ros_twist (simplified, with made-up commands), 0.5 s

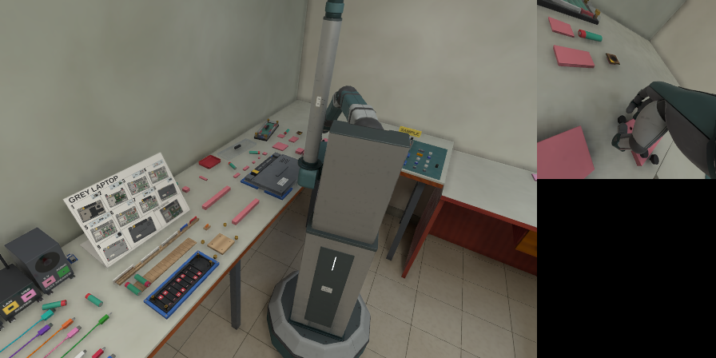R 736 246 817, -1 0 -100, 95 32 -1, 14, tips 18 26 106, 18 67 108, 6 44 74. Base. Camera -998 52 1737, 78 23 -58, 32 -95 5

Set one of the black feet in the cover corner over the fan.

twist: {linear: {x: 0.002, y: 0.000, z: -0.022}, angular: {x: 0.00, y: 0.00, z: 0.00}}
gripper: {position: 0.014}
thumb: {thumb_x: 0.000, thumb_y: 0.000, thumb_z: 0.000}
index: {index_x: 0.000, index_y: 0.000, index_z: 0.000}
middle: {middle_x: 0.000, middle_y: 0.000, middle_z: 0.000}
cmd_vel: {linear: {x: 0.000, y: 0.000}, angular: {z: 0.000}}
